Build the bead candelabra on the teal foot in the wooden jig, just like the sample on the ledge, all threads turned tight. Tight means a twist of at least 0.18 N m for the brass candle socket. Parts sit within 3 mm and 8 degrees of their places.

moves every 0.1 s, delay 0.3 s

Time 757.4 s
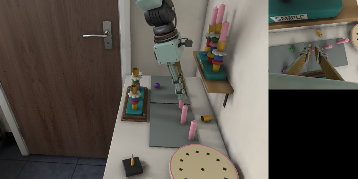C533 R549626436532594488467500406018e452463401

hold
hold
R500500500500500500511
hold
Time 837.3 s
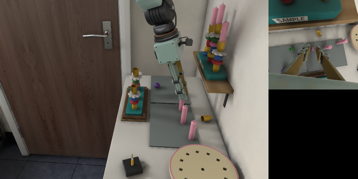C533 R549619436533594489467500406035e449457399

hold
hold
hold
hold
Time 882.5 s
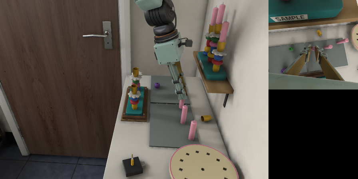C533 R549624436532594488467500406018e451461401

R500506500
hold
hold
hold
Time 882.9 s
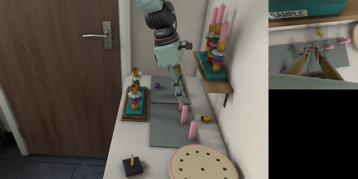C533 R549628436532594488467500406019e453464401

R500500500500500500511
hold
hold
hold
hold
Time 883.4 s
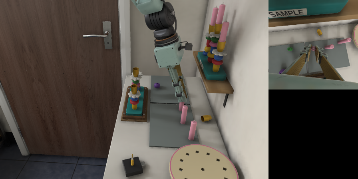C533 R549628436532594489467500406018e453464401

hold
hold
hold
hold
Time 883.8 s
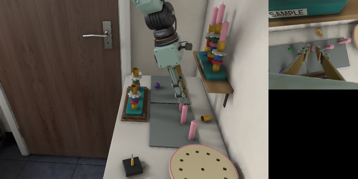C533 R549628436532594489467500406030e453464401

hold
hold
hold
hold
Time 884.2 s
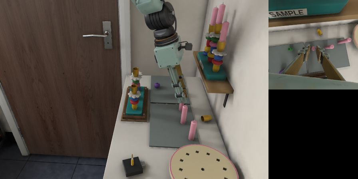C533 R549628436532594489467500406030e453464401

hold
R500484500
R499468500500500500506
R499467500
R500480500
R500494500
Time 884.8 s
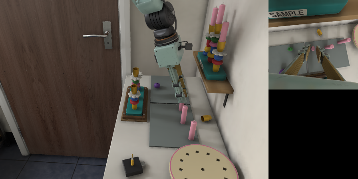C533 R549621436533594489467500406030e450459400

hold
hold
hold
R500499500
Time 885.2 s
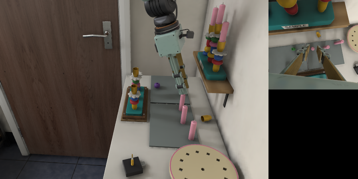C533 R549616436532594489467500406036e449456399

hold
hold
hold
R501516500
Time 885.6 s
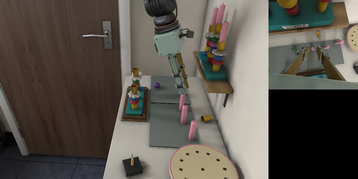C533 R549616436532594489467500406036e449456399

R501530500
R501533500
R500522500
R500510501
hold
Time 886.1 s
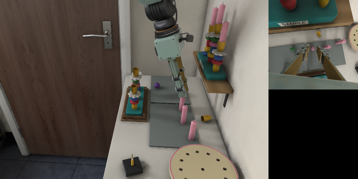C533 R549624436532594488467499406036e452462401

hold
R500499499500500500478
hold
R500500500
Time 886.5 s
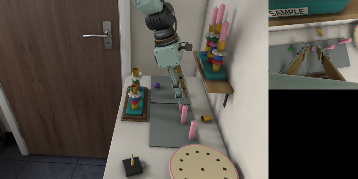C533 R549628436532594488467500406036e453464402

hold
hold
hold
R500500500500500500493
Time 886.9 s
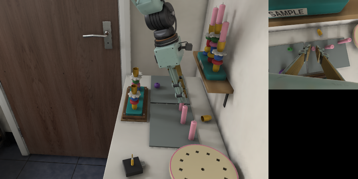C533 R550628436532594488467500406018e453464402

R500500500500500500504
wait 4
R500491500
R500484500
R499490500
R500504500
R501512500
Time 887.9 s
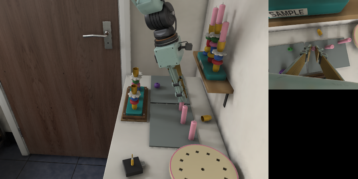C533 R549624436532594488467500406018e452462401

R500510500
R500506500
hold
hold
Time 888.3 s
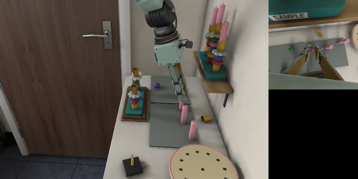C533 R549627436532594488467499406018e453464401

hold
R500501500500500500511
hold
hold
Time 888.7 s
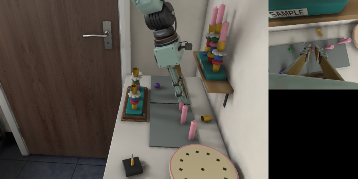C533 R549628436532594488467500406018e453464401

hold
hold
hold
R500483500
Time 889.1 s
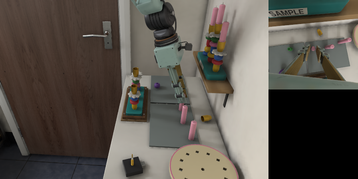C533 R549628436532594488467500406030e453464401

R500467500500500500506
R499466499
R500480500
R500493500
R500497500
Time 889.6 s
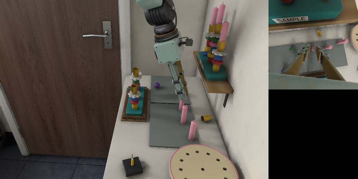C533 R549619436533594489467500406030e449457399

hold
hold
hold
hold
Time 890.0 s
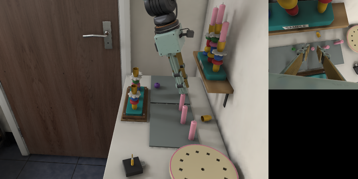C533 R549616436532594488467500406036e449456399

R500516500
R500530500
R501533501
R500522500
R500510500
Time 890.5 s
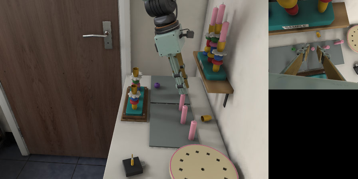C533 R549622436532594488467500406036e451460400

hold
hold
R500499500501500500478
hold
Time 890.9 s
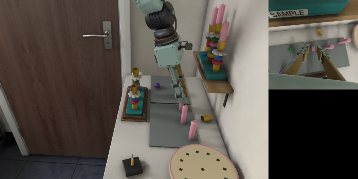C533 R550628436532594488467500406036e453464402

hold
hold
hold
hold
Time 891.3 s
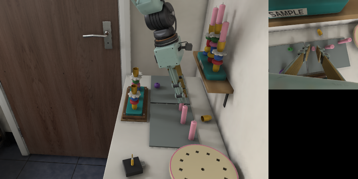C533 R550628436532594489467500406019e453464401

R500500500500500500493
R500500500500500500504
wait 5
R500491500
R500484500
R499490500
R500504500
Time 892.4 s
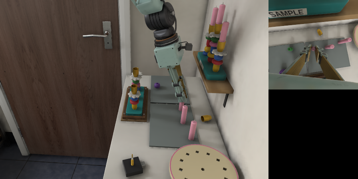C533 R550626436533594489467501406018e452463401

R501512500
R500510500
R500506500
hold
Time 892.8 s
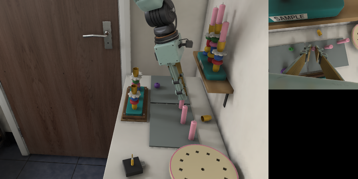C533 R549626436532594489467500406018e452463401

hold
hold
R500501500500500500511
hold
R500500500
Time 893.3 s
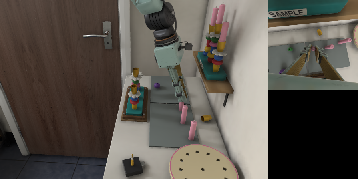C533 R549628436532594489467500406018e453464401

hold
hold
hold
R500483500
R499468500500500500506
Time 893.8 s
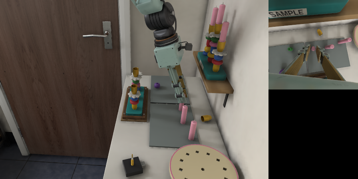C533 R549628436532594489467500406030e453464401

R499467499
R500481500
R500493500
hold
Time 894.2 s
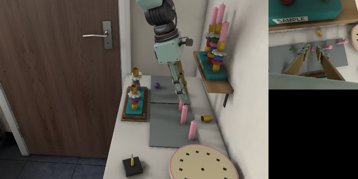C533 R549619436533594489467501406030e449457399

hold
hold
hold
hold
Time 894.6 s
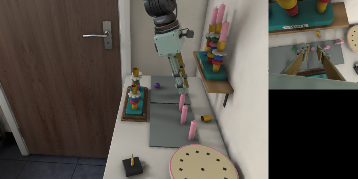C533 R549616436532594489467501406036e449456399

R500515500
R501529500
R501533501
R500523501
R500510501
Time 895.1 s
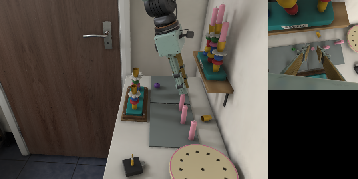C533 R549620436532594489467500406036e451460400

R500504500500500500500
hold
R500500500500500500478
hold
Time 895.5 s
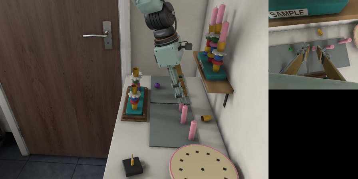C533 R550628437532594489467500406036e453464401

hold
hold
hold
hold
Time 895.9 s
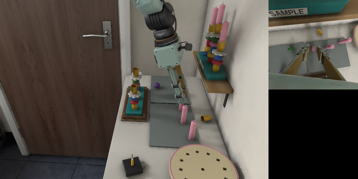C533 R549628436532594489467500406027e453464401

hold
R500499500500500500493
R500499500500500500504
hold
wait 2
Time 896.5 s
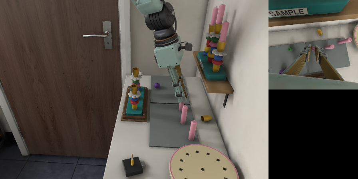C533 R549628436532594489467500406018e453464401

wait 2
R500491500
R500484500
R499490499
R500504499
R501512500
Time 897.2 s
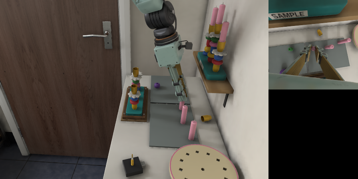C533 R549624436532594489467500406018e452462401

R500510500
R500506500
hold
hold
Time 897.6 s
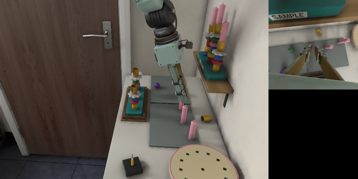C533 R549627436532594489467500406018e453463401

hold
R500501500500500500511
hold
hold
hold
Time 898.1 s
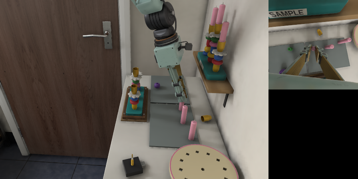C533 R549628436532594489467500406018e453464401

hold
hold
hold
hold
